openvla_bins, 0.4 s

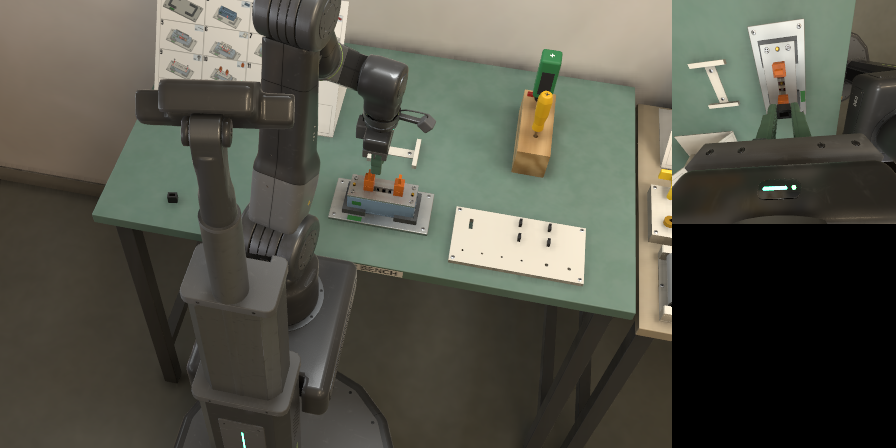R 83 -121 1698, -2 60 80, -23 78 -59, 19. Base. Camera 1432, 2 -60 -80

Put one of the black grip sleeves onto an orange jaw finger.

129 130 130 128 128 128 0 128 128 128
